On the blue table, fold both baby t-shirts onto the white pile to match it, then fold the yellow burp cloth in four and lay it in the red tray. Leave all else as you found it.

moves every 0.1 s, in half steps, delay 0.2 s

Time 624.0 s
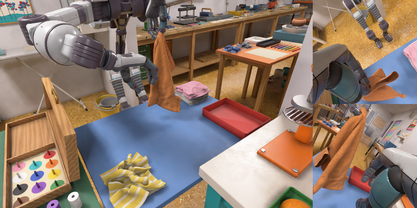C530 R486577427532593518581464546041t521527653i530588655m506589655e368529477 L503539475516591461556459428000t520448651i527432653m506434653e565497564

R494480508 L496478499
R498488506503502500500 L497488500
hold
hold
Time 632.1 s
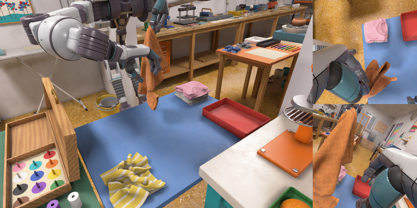C530 R490571434527592530579461548042t521527653i530589655m506589655e374529475 L496534475465579451466440428000t521448651i527432653m506434653e569499567

R542494524510484510500m500501500
R543496526512484511500m500501500
R545496527512484511500t500499500i500501500m500501500
R544496528512484511500
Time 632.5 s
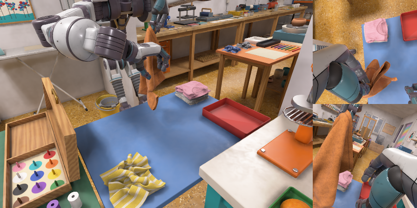C530 R497570438519590538577462552045t521525653i530591655m506591655e387531473 L496534475465579451466440428000t521448651i527432653m506434653e569499567

R545494530509484511500e578490501
R546496532508484513500e577488503
R543494536508484513500e574490506
R541498539508484513500e570496508
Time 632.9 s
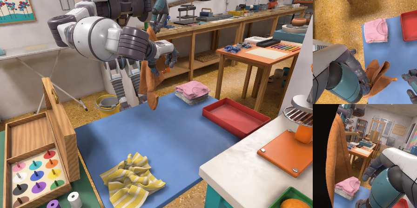C530 R507569446506587548573463558047t521524653i530592655m506592655e404531473 L496534475465579451466440428000t521448651i527432653m506434653e569499567

R538494537506484512500e565494509
R532498537506486512500e557498509
R525498535506488512500
R518496530505488511500
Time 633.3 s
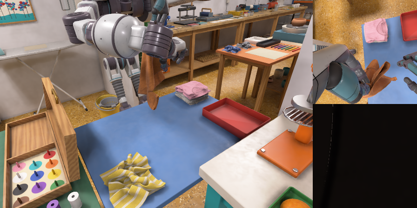C530 R515567453494585553569466564047t521524653i530592655m506592655e419529474 L496533475465579450466440428000t521448651i527432653m506434653e569499567

R508502530
R502502531
R495502528
R493502524
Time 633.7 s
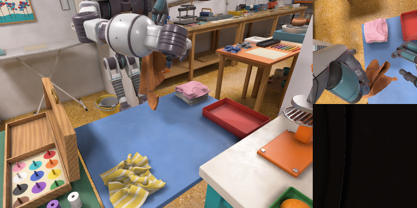C530 R519567461482582555566469569047t521524653i530592655m506592655e425530476 L496534475465579451466440428000t521448651i527432653m506434653e569499567

hold
R499500504
hold
hold
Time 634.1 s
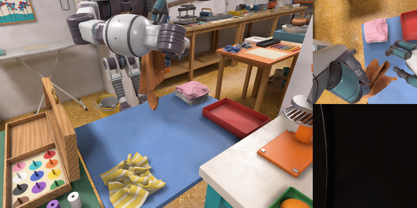C530 R518567466482582555566469569047t521524653i530592655m506592655e420531475 L496533475465579451466440428000t521448651i527432653m506434653e569499567

hold
hold
hold
R496502502
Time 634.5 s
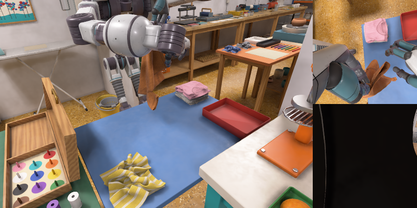C530 R518567466482582555566468569047t521524653i530592655m506592655e420531475 L496534475465579451466440428000t521448651i527432653m506434653e569499567

R489504505i500499500m500499500
R484504506e476496495
R480504508
R478504511t500501500m500499500
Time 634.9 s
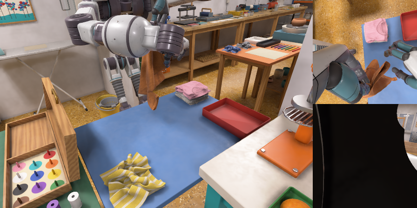C530 R517568466482582555566469569047t521524653i530592655m506592655e419531475 L496534475465579451466440428000t521448651i527432653m506434653e569499567

R478506511i500499500m500499500
R478506511t501502500i500498500
R478506511t501507499i500495499m500498499
R479506509t500501500i500499500m500499500
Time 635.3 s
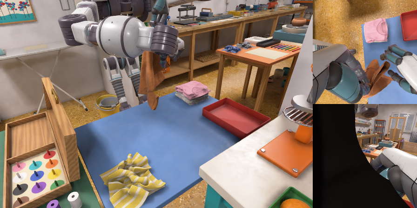C530 R512569469482582555566469569045t521525653i530591655m506591655e412531474 L496534475465579451466440428000t521448651i527432653m506434653e569500567

R480506508
R483504507
R487502505
R493502503
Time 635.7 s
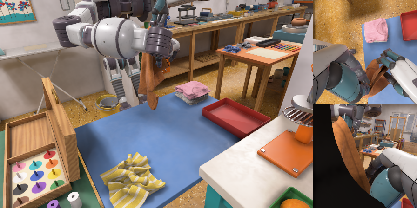C530 R507570471482582555566469569042t521527653i530589655m506590655e406532473 L496534475465579451466440428000t521448651i527432653m506434653e569500567

hold
hold
Rt500501500i500498500m500498500
Rt500504500i500495500m500495500
Ri500495500m500495500
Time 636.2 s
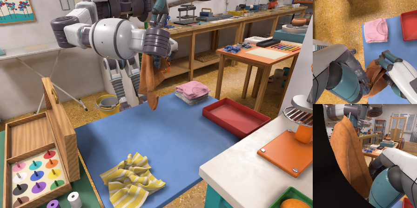C530 R506570471482582555566468568042t521526653i530589655m506590655e404533473 L496534475465579451466440428000t521448651i527432653m506434653e569500567

Rt500504500i500495500m500495500
Rt500504500i500495500m500495500
Ri500495500m500495500
Rt500504500i500495500m500495500
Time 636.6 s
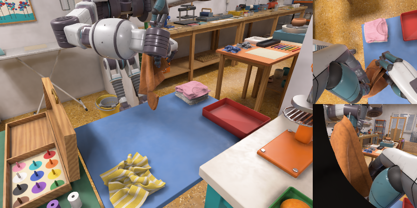C530 R506570471482582555566468568032t522530653i530583655m506584655e404533473 L496534475465579451466440428000t521448651i527432653m506434653e569500567

Rt500504500i500495500m500495500
Rt500504500i500495500m500495500
Rt500504500i500495500m500495500
Rt500504500i500494500m500495500
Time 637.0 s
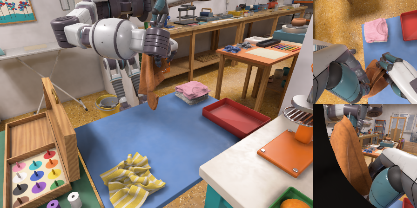C530 R506570471482582555566468568021t522535653i530577655m506577655e404533473 L496534475465579451466440428000t521448651i527432653m506434653e569500567

Rt500504500i500494500m500495500
Rt500504500i500494500m500494500
Rt499504500i500494500m500494500
Rt499504500i500494500m500494500
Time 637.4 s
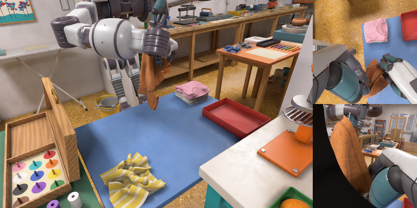C530 R506570471482582555566468568010t522540653i530570655m506571655e404533473 L496534475465579451466440428000t521448651i527432653m506434653e569500567

Rt500505500i500494499m500494499
Rt500505500i500494499m500494500
Rt500505500
Rt500506500
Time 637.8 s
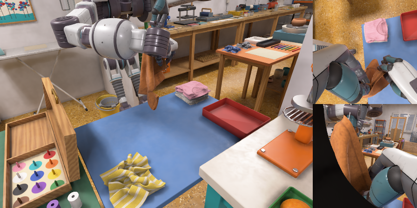C530 R506570471482582555566468568000t521544653i530564655m506564654e404533473 L496534475465579451466440428000t521448651i527432653m506434653e569500567

Rt500507499
Rt501509497i499493497m500497498
Rt503522492i499484494m501493496
Rt504534485i498476489m501489493
Rt505538483i498473487m501488493
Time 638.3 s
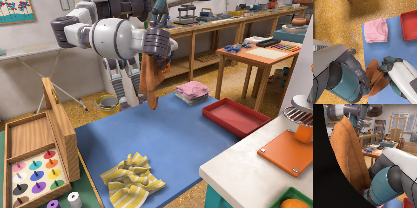C530 R506570471482582555566468568000t521546654i530564655m506561655e404533473 L496534475465579451466440428000t521448651i527432653m506434653e569500567

hold
hold
hold
hold
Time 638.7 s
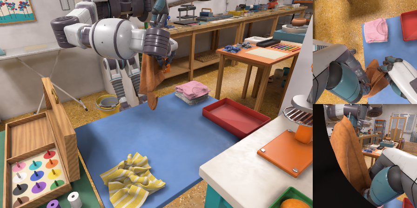C530 R506570471482582555566468568000t520547653i530563655m504559654e404533473 L496534475465579451466440428000t521448651i527432653m506434653e569500567

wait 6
R498498496498502499500 L500500500500496500500
R496498492497504498500e488490499 L499500502498492499500
R494496491495504497500 L499500502500490497500
R494496491493504495500 L498498503500488497500
R494498488495504494500 L500500503501488498500
R493496485495506494500 L500500503501486498500
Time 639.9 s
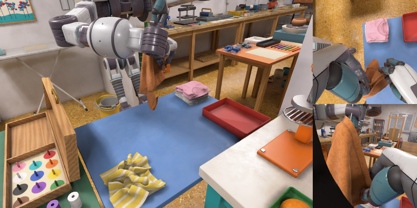C530 R506570470484583554567469568000t520547653i530563655m504559654e402531473 L496534475468579448469440427000t521448651i527432653m506434653e569499567

R493496485493506495500 L500502503500484497500e499488502
R490494486492506494500 L498502503500484497500
R490494486491506491500 L498500503500482497500
R489494485491506491500 L498498503500480497500
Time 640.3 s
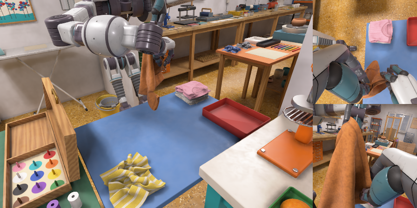C530 R505570467490586550568469567000t520547653i530563655m504559654e398531473 L496534476475580446475440424000t521448651i527432653m506434653e569498567

R489494485493508493500 L498500503500480497500
R488494486493508493500 L499502504500480497500
R488494486490508493500e464488502 L499502504500480497500
R486494488489508492500e462488502 L499500504500478497500
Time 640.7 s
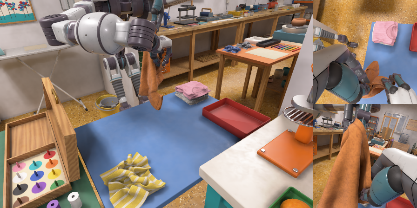C530 R503568463497589545569469565000t520548653i530563655m504559654e392530473 L496534476484580442485440421000t521448651i527432653m506434653e568496567

R484490488490508490500e458492504 L499500504500476497500
R482492487490508490500 L499502504500476497500
R482492487490510490500 L499502504500476497500
R480492491489510492500 L499502504500476500500e497490500
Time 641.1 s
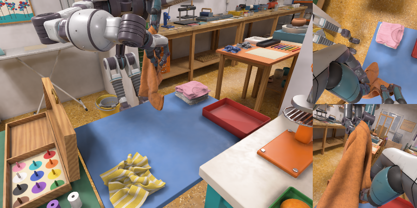C530 R500567460504592539571470564000t520548653i530563655m504559654e384528473 L497534477496580440497440420000t521448651i527432653m506434653e567495567

R479490492487510494500 L499502504499476504500
R479490492485512494500 L501502506498476506500
R479492495483512496500 L503504507499476509500
R476490495483512496500 L503504507499478512500
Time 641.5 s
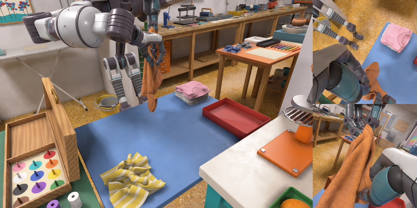C530 R496565457512595530574471561000t520548653i530563655m504559654e375527475 L497534478507580440511439421000t521448651i527432653m506434653e567493567

R475488497483512496500 L503506507499476512500
R473488496483512496500 L503506507499476509500
R473488496485510494500e448484517 L503504507499476509500e512502511
R474488499485510494500 L504504505499476512500
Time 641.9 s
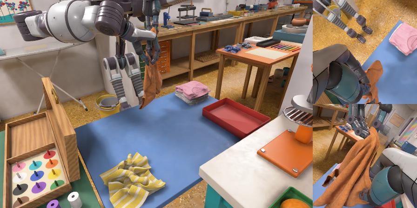C530 R492563456518597517578476557000t520548653i530563655m504559654e364525478 L498536480512580441530440425000t521448651i527432653m506434653e569496568

R474488502483512496500 L504506505498476510500
R476488503483512496500 L503508507499476509500
R476488503483512496500 L503506507499476509500
R476488503483512496500 L503506507499476512500
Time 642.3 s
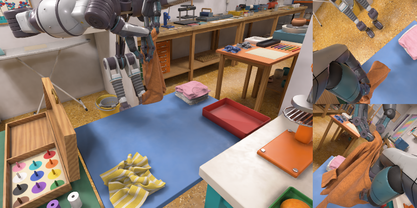C530 R486561454522598503582480554000t520548653i530563655m504559654e353522481 L499537481517580442547442433000t521448651i527432653m506434653e572497571

R479486505485510494500 L503508507498476510500e516506516
R481486506485510494500 L503506507498478510500e514502515
R483486507483508496500 L503504507496478509500
R481488509483506496500 L504506508494478508500
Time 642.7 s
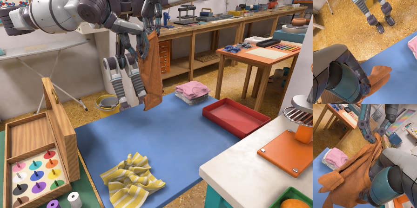C530 R481558454525596489586483549000t520548653i530563655m504559654e343521486 L499538482521581445562445444000t521448651i527432653m506434653e575499573

R482484512485504494500 L503504507493480507500
R481486513485504494500 L503506507493480507500
R480486515485504494500 L503506507493480507500
R481486516485504494500 L500506507493482507500
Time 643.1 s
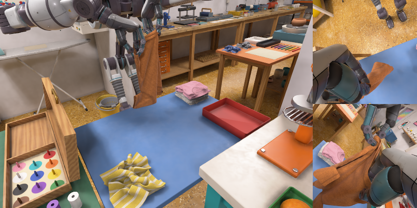C530 R478555456528593477587486546000t520548653i530563655m504559654e335520490 L500539484526580446573447457000t521447651i527432653m506434653e578500577

R483486517485504494500 L501504506493482507500
R483486517486504495500 L503504507494484505500
R484484516488504496500 L503504507494484505500
R484486516488502496500 L501506506495484507500e511502515
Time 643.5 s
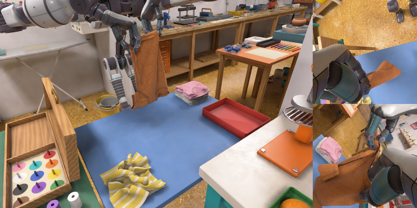C530 R474552459531589465588487545000t520548653i530563655m504559654e328519495 L500541485530578445581449471000t521447651i527432653m506434653e581502580

R486488517489502495500 L502504504495486507500
R486488517491504496500 L501504506494488505500
R487490515491502496500 L501504506495488504500
R490488515491502496500 L501502506497488505500
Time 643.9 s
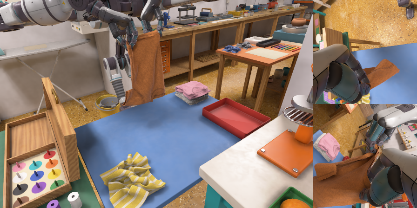C530 R471548462533584456589488544000t520548653i530563655m504559654e322519500 L501541486533577446586452482000t521447651i527432653m506434653e583502583

R490490510492502497500 L500502503497490505500
R493492510494502498500 L502504501498492503500
R494496505496500499500 L503502502499494502500
L502500501
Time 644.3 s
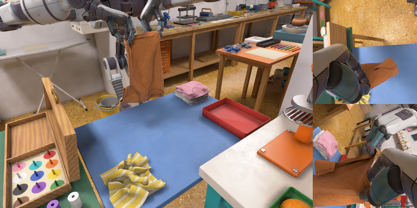C530 R468545464534580450589489543000t520548653i530563655m504559654e318518503 L501542487535577446588454491000t521447651i527432653m506434653e585503585

R500500500500500500500
hold
hold
hold
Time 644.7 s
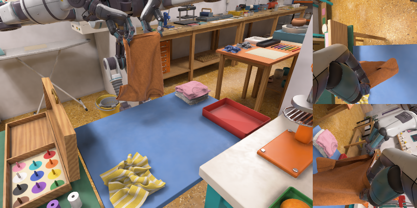C530 R468545465534579449590489543000t520548653i530563655m504559654e317518504 L501542488535577447589455494000t521447651i527432653m506433653e585503586

hold
hold
hold
hold
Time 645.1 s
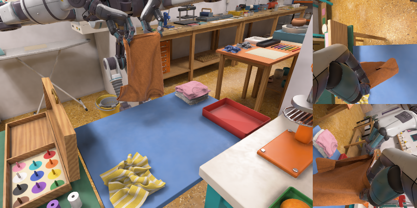C530 R468545465534579449590489543000t520548653i530563655m504559654e317518504 L501542488535577447589455494000t521447651i527432653m506433653e585503586

hold
hold
hold
hold
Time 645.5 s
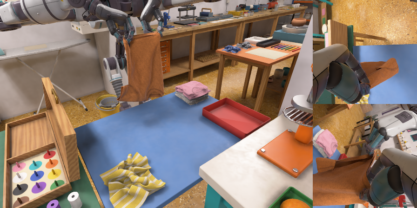C530 R468545465534579449590489543000t520548653i530563655m504559654e317518504 L501542488535577447589455494000t521447651i527432653m506433653e585503586

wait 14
R500500500501502498500 L500500500501504498500
R500500500502504497500 L500500500501510496500
R497500500502504497500 L500500500502514494500
R497500500503504495500 L502500501505516493500e493492493
